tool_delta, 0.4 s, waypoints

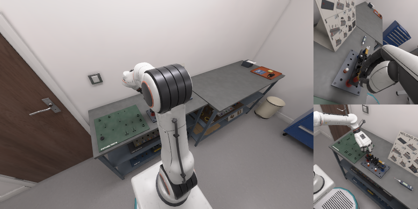R -36 579 606, 2 100 -1, 92 -2 39, 19, tips 22 46 176, 34 87 178, 9 86 177, -15 61 79, -31 59 72. Base. Head -28 45. Camera 745, 0 70 71, 100 0 0

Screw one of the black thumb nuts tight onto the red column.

R502501502501496596485t503516496i498490497m500494497r499500500l501500500 B500500500 E500500
